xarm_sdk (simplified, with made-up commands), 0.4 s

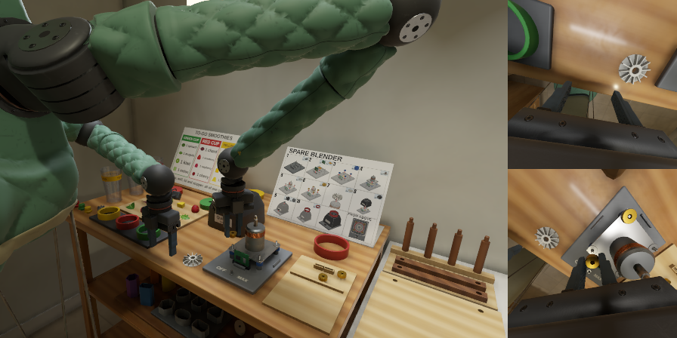R 418 -399 102, 0 -1 -100, 62 -79 0, 24. L 358 -202 47, 0 -1 -100, -29 -96 1, 74. Base. Camera -313 -655 524, 93 25 -28, 27 -96 3
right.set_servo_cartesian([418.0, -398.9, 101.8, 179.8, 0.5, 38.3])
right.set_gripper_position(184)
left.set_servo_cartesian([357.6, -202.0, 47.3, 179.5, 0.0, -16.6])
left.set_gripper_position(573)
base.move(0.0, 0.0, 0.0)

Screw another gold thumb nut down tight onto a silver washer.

right.set_servo_cartesian([417.1, -400.4, 85.2, 179.9, 0.1, 38.4])
right.set_gripper_position(134)
left.set_servo_cartesian([355.9, -204.0, 47.7, 179.6, 0.0, -16.6])
base.move(0.1, 0.1, 0.0)
